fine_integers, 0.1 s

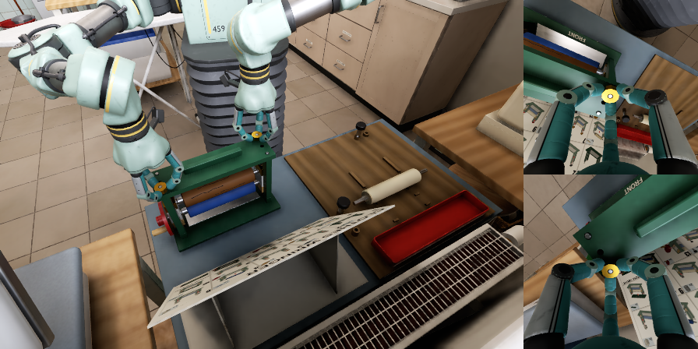R 569 -196 942, -1 0 -100, 69 72 0, 20, tips 0 -19 145, 16 9 145, -15 8 144. L 435 24 943, 0 0 -100, -96 29 0, 20, tips 0 18 147, 16 -10 147, -14 -8 146. Base. Camera 938 -23 1369, -66 7 -75, 13 99 -2
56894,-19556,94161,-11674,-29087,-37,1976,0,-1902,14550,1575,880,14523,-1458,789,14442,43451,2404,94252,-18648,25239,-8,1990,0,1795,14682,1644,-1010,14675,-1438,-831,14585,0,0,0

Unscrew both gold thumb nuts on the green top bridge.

56884,-19599,94206,-11159,-29274,-41,476,0,-578,13897,-53,-100,13515,-91,116,13656,43521,2410,94231,-19087,24913,13,490,0,486,14129,74,11,13835,-215,-140,13862,3,-3,0
